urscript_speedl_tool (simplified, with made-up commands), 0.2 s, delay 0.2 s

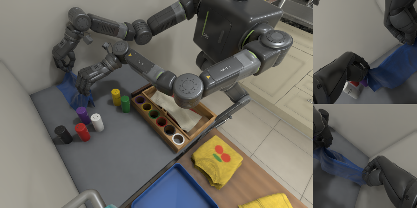R -354 505 580, -4 100 4, -77 -1 -63, 0, tips 14 48 121, 17 58 125, 4 55 125, -13 51 122, -28 53 109. L -255 505 455, -37 88 -29, 70 47 53, 0, tips 17 -51 120, 26 -57 126, 3 -54 124, -13 -50 122, -27 -53 110. Base. Camera 608, 6 78 62, 100 -8 0

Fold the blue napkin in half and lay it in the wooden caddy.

right: speedl(in_tool([-0.003, 0.000, -0.086, 0.00, 0.00, 0.00]), a=5)
right: rq_move(255)
right: set_thumb([0.000, 0.000, 0.000])
right: set_index([0.000, 0.000, 0.000])
right: set_middle([0.000, 0.000, 0.000])
right: set_ring([0.000, 0.000, 0.000])
right: set_little([0.000, 0.000, 0.000])
left: speedl(in_tool([-0.001, -0.043, -0.075, 0.00, 0.00, 0.00]), a=5)
left: rq_move(255)
left: set_thumb([0.000, 0.000, 0.000])
left: set_index([0.000, 0.000, 0.000])
left: set_middle([0.000, 0.000, 0.000])
left: set_ring([0.000, 0.000, 0.000])
left: set_little([0.000, 0.000, 0.000])
set_base([0.000, 0.000, 0.00])
